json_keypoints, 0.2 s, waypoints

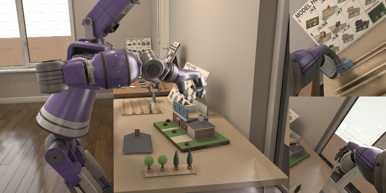R 419 -408 316, 40 15 -91, 85 31 42, 18, tips 15 30 125, 24 63 125, 6 63 125, -10 41 66. L 414 624 56, 0 0 -100, -100 0 0, 27, tips 15 -26 124, 23 -68 125, 6 -68 126, -10 -41 66. Base. Camera 150 -1354 592, 10 96 -27, 99 -11 -2
{"right": {"points": [371.6, -426.0, 425.0, 402.8, -414.3, 308.1, 435.5, -402.3, 324.4], "thumb": [15.4, 29.7, 124.5], "index": [23.9, 63.1, 125.0], "middle": [6.0, 63.3, 125.0], "ring": [-10.0, 40.5, 65.8]}, "left": {"points": [414.2, 624.3, 175.7, 390.0, 624.1, 55.8, 437.3, 624.0, 55.6], "thumb": [14.9, -25.6, 124.4], "index": [23.3, -67.7, 125.1], "middle": [6.3, -68.2, 125.6], "ring": [-9.9, -40.6, 65.7]}, "base": [0.0, 0.0, 0.000]}

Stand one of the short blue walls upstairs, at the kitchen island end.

{"right": {"points": [371.4, -426.1, 425.0, 402.6, -414.4, 308.1, 435.4, -402.4, 324.5], "thumb": [15.4, 29.4, 124.3], "index": [23.9, 62.5, 125.0], "middle": [6.0, 63.2, 124.9], "ring": [-10.0, 40.5, 65.9]}, "left": {"points": [413.6, 623.7, 169.7, 390.1, 624.2, 49.7, 437.4, 624.1, 49.7], "thumb": [14.6, -26.0, 124.4], "index": [23.2, -67.8, 125.1], "middle": [6.3, -67.8, 125.5], "ring": [-9.9, -40.6, 65.8]}, "base": [0.0, 0.1, 0.000]}
